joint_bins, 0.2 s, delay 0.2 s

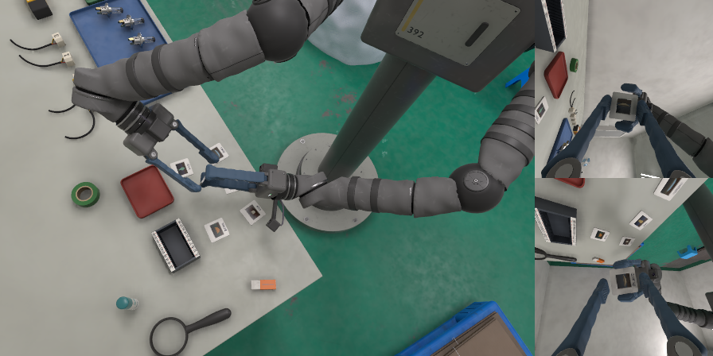R joints 102 1 124 71 33 142 -29, 570 -330 185, 0 79 -61, -100 0 0, 60. L joints 71 -5 -117 67 -64 -54 92, 567 -312 171, 42 -88 24, -1 26 97, 49. Camera 800 -139 901, -37 -8 -93, -44 89 10

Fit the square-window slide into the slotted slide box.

125 109 108 139 137 116 138 123 128 128 128 128 128 128 128 93
